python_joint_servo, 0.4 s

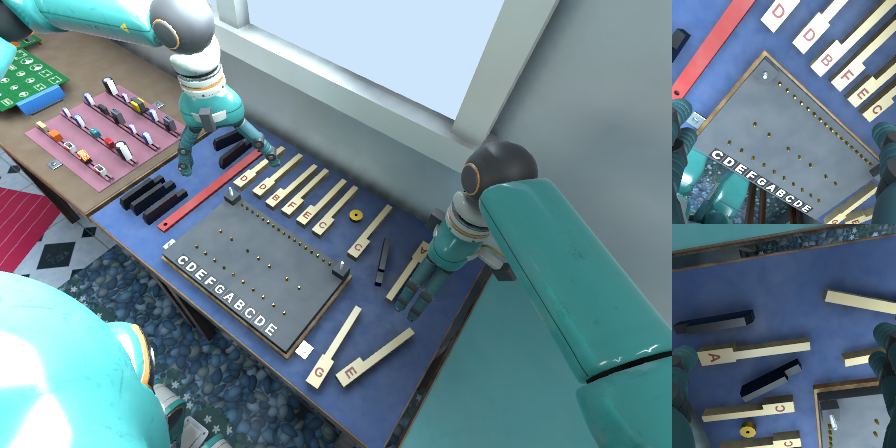R joints 119 81 -84 104 104 -86 -127, 510 -273 111, -1 1 -100, -100 9 1, 126, tips 0 -74 145, 12 72 147, -12 72 147. L joints 119 64 -69 112 -76 92 26, 461 111 156, 4 -6 -100, 64 -76 7, 126, tips 0 75 145, 12 -74 146, -12 -74 146. Torso joints 378. Base. Camera 188 -275 619, 50 29 -82, 59 -81 7
right.servo_j([2.072, 1.421, -1.474, 1.809, 1.815, -1.503, -2.217])
right.gripper.move(0.126)
right.move_thumb(0.000, -0.074, 0.145)
right.move_index(0.012, 0.072, 0.147)
right.move_middle(-0.012, 0.072, 0.147)
left.servo_j([2.077, 1.121, -1.204, 1.960, -1.327, 1.604, 0.460])
left.gripper.move(0.126)
left.move_thumb(0.000, 0.075, 0.145)
left.move_index(0.012, -0.074, 0.146)
left.move_middle(-0.012, -0.074, 0.146)
torso.move(0.378)
base.move(0.000, 0.000, 0.000)

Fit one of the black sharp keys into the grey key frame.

right.servo_j([2.001, 1.315, -1.486, 1.642, 1.767, -1.452, -2.293])
right.gripper.move(0.113)
right.move_thumb(0.000, -0.067, 0.146)
right.move_index(0.012, 0.063, 0.147)
right.move_middle(-0.012, 0.063, 0.147)
left.servo_j([1.918, 1.310, -1.239, 1.885, -1.455, 1.495, 0.588])
left.gripper.move(0.104)
left.move_thumb(0.000, 0.065, 0.146)
left.move_index(0.012, -0.053, 0.147)
left.move_middle(-0.012, -0.053, 0.147)
